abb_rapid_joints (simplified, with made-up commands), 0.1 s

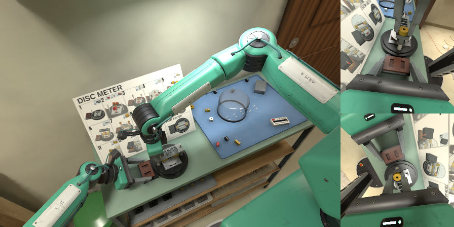R joints 103 -3 -105 91 -77 74 16, 475 151 100, 0 -1 -100, 97 -25 0, 20. L joints 80 68 -105 111 -41 45 -86, 480 210 28, -7 -82 -57, -100 8 0, 72. Torso joints 600. Base. Camera 109 242 763, 59 -26 -76, -48 -87 -7
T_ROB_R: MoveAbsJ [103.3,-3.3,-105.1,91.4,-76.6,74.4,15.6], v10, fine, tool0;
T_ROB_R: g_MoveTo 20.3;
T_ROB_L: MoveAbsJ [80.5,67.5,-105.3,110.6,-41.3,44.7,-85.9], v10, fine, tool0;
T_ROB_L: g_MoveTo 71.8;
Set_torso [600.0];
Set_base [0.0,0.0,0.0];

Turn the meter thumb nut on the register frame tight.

T_ROB_R: MoveAbsJ [104.7,-3.9,-106.6,91.1,-74.8,72.9,41.5], v60, fine, tool0;
T_ROB_R: g_MoveTo 0.3;
T_ROB_L: MoveAbsJ [80.4,67.6,-105.3,110.7,-41.2,44.3,-85.8], v10, fine, tool0;
T_ROB_L: g_MoveTo 61.7;
